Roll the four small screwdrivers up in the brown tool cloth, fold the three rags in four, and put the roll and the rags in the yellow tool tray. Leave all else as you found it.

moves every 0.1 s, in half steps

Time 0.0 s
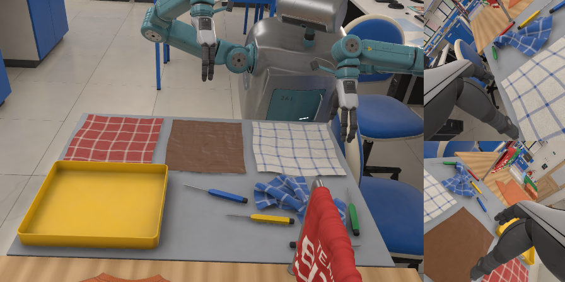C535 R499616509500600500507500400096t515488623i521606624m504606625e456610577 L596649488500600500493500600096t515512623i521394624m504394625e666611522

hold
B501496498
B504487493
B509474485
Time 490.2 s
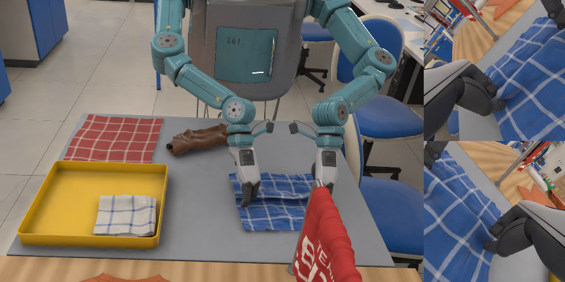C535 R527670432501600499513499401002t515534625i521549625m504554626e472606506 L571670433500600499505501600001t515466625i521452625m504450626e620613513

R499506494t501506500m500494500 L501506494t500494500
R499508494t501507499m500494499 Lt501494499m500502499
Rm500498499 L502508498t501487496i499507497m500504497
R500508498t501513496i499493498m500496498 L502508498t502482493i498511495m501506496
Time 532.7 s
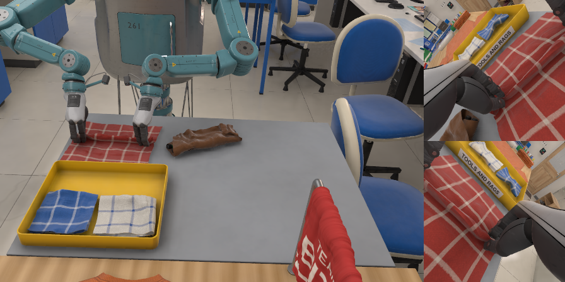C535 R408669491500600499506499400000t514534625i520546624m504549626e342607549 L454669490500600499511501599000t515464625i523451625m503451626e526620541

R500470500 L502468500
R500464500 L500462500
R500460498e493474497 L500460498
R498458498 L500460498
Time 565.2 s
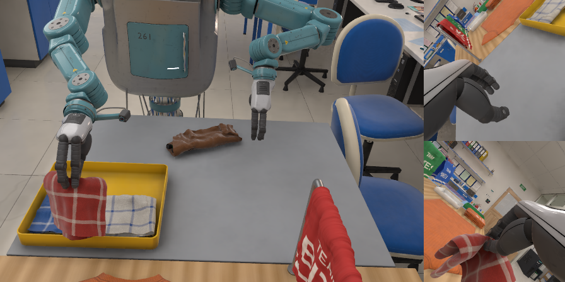C535 R436626391499577437499437423000t513533625i521548625m504549626e404598505 L533646475500600497501503600040t515481624i521426626m504426626e588596550

R502512491484500501500
R503514493486498501500
R501516496
R502520498496500499500
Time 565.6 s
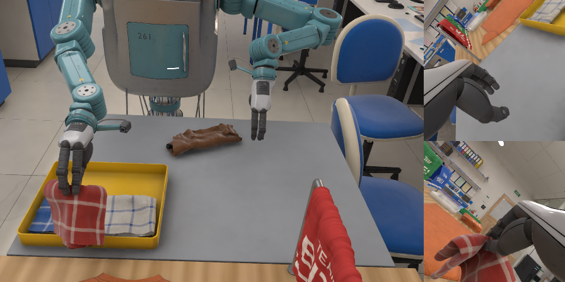C535 R437629390499572431499431428000t513533625i521548625m504549626e408600506 L533646475500600497501503600040t515481624i521426626m504426626e588596550

R502526500
R500530500498500500500
R498532502e549500511
R499532506e524508508
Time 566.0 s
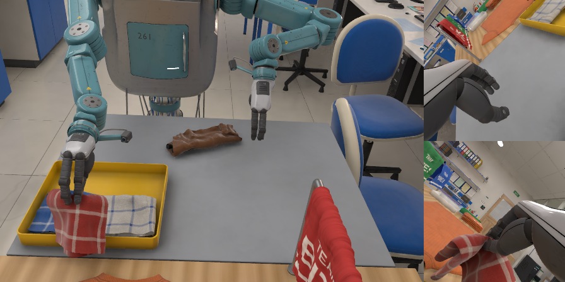C535 R437635390499571430499430429000t513533625i521548625m504549626e416601508 L533646475500600497501503600040t515481624i521426626m504426626e588596550

R502528510502500500500e480522502
R499524515e445532498
R498520521502502500500e435532500
R499522527502500502500
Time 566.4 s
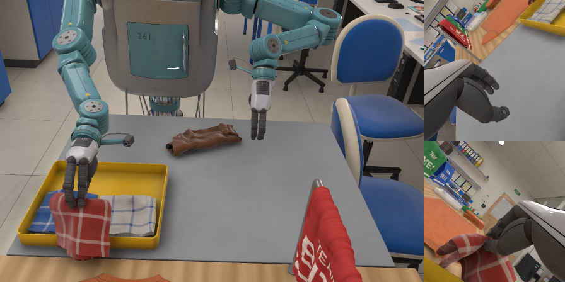C535 R437641394499572431499431428000t513533625i521548625m504549626e407607508 L533646475500600497501503600040t515481624i521426626m504426626e588596550

R501522526504500501500
R501522526504500499500
R501518526504500499500
R499518527506500499500
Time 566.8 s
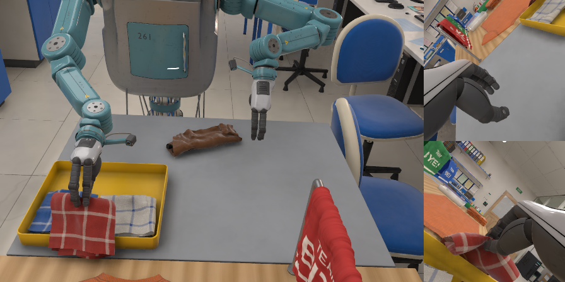C535 R437645400499574433499433426000t513533625i521548625m504549626e399612510 L533646475500600497501503600040t515481624i521426626m504426626e588596550

R501516524
R501518526506498501500
R501516526
R501516526506500499500
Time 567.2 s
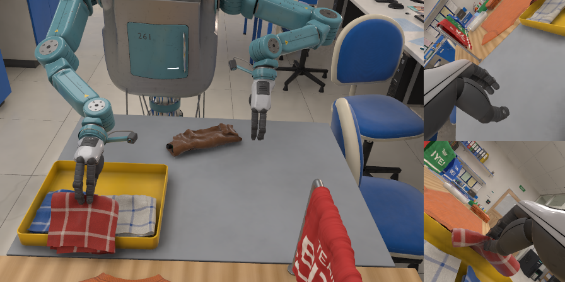C535 R437649405499576436499436424000t513533625i521548625m504549626e393615511 L533646475500600497501503600040t515481624i521426626m504426626e588596550

R501516526506500499500
R501514526504500501500
R499516527504500501500
R501518528506500499500
